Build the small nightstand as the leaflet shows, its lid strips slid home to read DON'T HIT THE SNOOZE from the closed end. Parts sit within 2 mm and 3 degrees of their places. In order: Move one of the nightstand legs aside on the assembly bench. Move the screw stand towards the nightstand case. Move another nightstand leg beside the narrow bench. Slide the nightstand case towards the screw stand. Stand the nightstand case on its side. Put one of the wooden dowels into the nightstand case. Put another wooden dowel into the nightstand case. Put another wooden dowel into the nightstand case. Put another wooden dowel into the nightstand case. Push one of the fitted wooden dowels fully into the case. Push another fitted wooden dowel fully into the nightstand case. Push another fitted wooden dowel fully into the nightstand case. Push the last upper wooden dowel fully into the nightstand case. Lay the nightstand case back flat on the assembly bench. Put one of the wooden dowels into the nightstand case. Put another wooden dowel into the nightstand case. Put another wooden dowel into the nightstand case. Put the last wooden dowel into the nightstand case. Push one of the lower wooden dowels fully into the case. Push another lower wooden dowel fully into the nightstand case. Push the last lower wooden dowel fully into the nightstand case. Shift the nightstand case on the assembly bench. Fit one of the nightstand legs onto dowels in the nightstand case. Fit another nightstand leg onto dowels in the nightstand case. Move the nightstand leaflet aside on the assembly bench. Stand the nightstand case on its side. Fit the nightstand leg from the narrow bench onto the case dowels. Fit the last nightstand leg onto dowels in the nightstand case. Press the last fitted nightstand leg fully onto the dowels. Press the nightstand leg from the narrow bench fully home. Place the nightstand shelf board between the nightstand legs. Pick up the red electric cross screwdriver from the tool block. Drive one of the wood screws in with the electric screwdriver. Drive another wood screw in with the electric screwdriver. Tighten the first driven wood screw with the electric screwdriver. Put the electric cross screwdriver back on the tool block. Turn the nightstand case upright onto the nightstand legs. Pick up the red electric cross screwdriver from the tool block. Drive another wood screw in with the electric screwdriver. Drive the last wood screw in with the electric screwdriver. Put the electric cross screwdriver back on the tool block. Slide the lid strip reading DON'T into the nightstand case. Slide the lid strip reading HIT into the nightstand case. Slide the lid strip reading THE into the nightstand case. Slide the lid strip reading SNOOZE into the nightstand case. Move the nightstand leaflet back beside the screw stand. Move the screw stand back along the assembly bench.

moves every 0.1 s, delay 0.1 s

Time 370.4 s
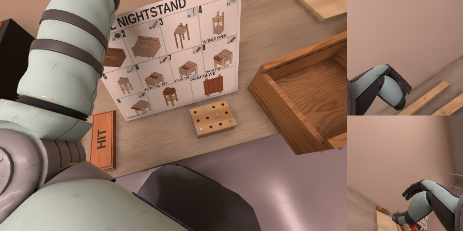C567 R575532317513571569514430570044t512511604i517567605m503568605e605573239 L427521381542590508518500402000t518463568i515460604m505463562e460524322 E527550

R500514497e502524515 L499514497e514501501
R498503494501500500500e503514513 L497503494501500500500e510494498
R497496494501500500500 L498495493e506491496
R498494496 L499493495e503495497
hold
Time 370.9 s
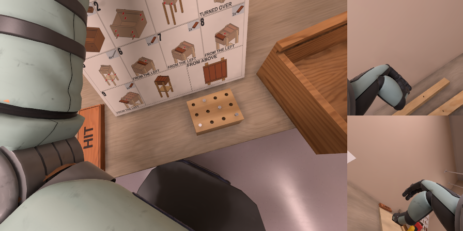C569 R571525311512571569513429570044t512511604i517567605m503568605e603566239 L422514373542590509519500402000t518463568i515460604m505463562e460509313 E527550

R500500499500500500500
hold
Lt500500501i500498501
R500499499 Lt499501511i499488503m500500507
Lt497512529i500471504m499494524
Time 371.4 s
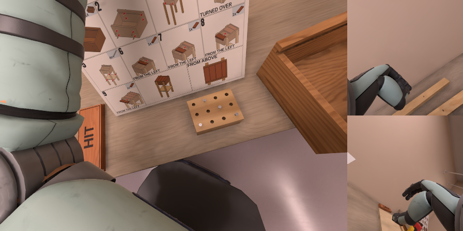C569 R571525311512571570513429569044t512511604i517567605m503568605e603567239 L422514373542590508519500402000t518463568i515460604m505463562e461509313 E527550

Lt496535535i502464502m498471539
L500499499t496544523i504464497m499452533
Lt498534508m500461518
Lt499518499m500475503
Lt500508498m500488499
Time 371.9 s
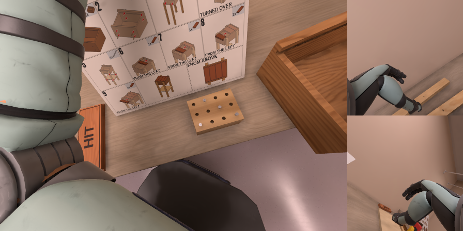C569 R571525311512571570513429569044t512511604i517567605m503568605e603567239 L422514373542590508519500402071t513503605i517415606m503423606e461509314 E527550

Lm500493499
hold
hold
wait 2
E503488
E510461
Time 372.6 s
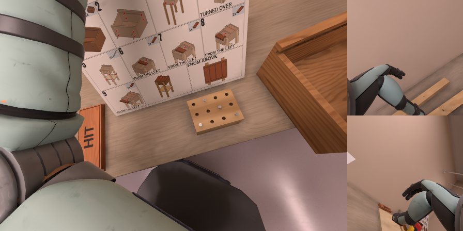C569 R571525311512571570513429569044t512511604i517567605m503568605e603567239 L422515373542590508519500402081t513511603i518411604m503411605e461509314 E527550

E519430
E525407
E526403
E521420
hold
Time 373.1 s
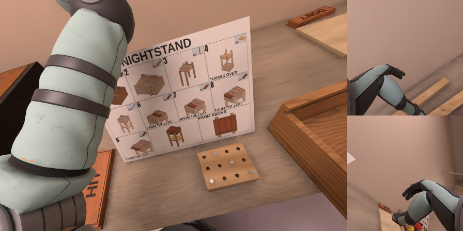C549 R577532299519571568520429568044t512511604i517567605m503568605e603573224 L434521374542590504510500400081t513511603i518411604m503411605e467515311 E532530

hold
hold
hold
hold
hold
hold
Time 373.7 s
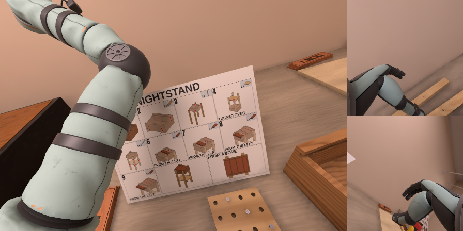C539 R579535293522571567523429567044t512511604i517567605m503568605e601577218 L440524375543590503506500400081t513511603i518411604m503411605e470519311 E535520

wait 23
L505484495
L510468492
L513457489
L515453487
L516452487
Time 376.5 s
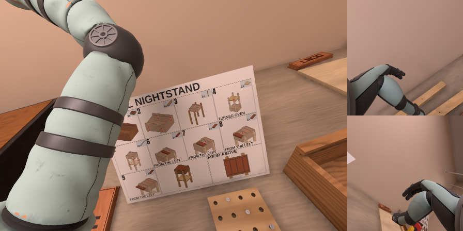C539 R579535293522571567523429567044t512511604i517567605m503568605e601577218 L444511372543590503506500400081t513511603i518411604m503411605e470512307 E535520

L517451488
L516451488
L515451488
L515452488
L515454488
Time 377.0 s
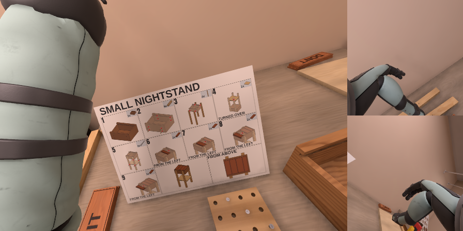C539 R579535293522571567523429567044t512511604i517567605m503568605e601577218 L453484366542591502506500400081t513511603i518411604m503411605e465495297 E535520

L513461490
L510470493
L505484496
L501494498
hold
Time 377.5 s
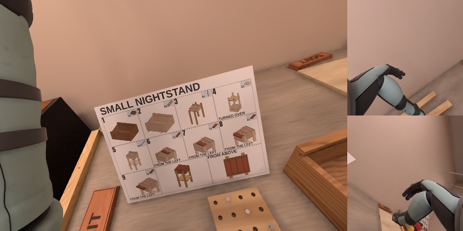C539 R579535294522571567523429567044t512511604i517567605m503568605e602577218 L458469362542591503506500400081t513511603i518411604m503411605e451486291 E535520

L500499498501500500500
hold
hold
hold
hold
L500500499
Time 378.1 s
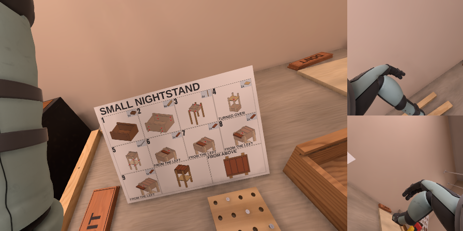C539 R579535293522571567523429567044t512511604i517567605m503568605e601577218 L458469362542591503506501400081t513511603i518411604m503411605e452486291 E535520

hold
hold
L499499498
hold
hold
L500499498
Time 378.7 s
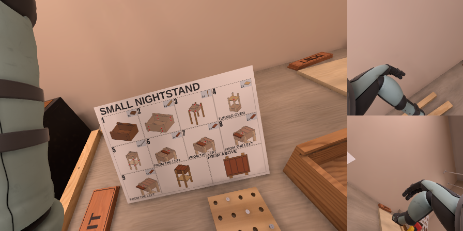C539 R579535293522571567523429567044t512511604i517567605m503568605e601577218 L458470362542591503506501400081t513511603i518411604m503411605e452486291 E535520

hold
hold
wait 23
L498499499500500499500
L494500502500498498500
L487501507501496495500e496507510
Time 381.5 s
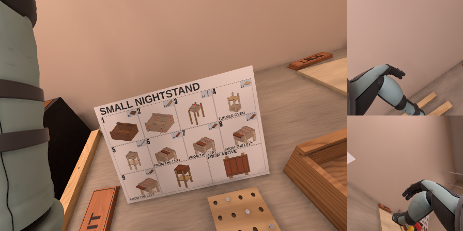C539 R579535293522571567523429567044t512511604i517567605m503568605e601577218 L458470363543590503506501400081t513511603i518411604m503411605e452486291 E535520

L478502512502494492500e492511514
L470502516504491490500e488514517
L462501518506489488500e485518519
L457499517508488488500e481520521
L455495513510488489500e478523521
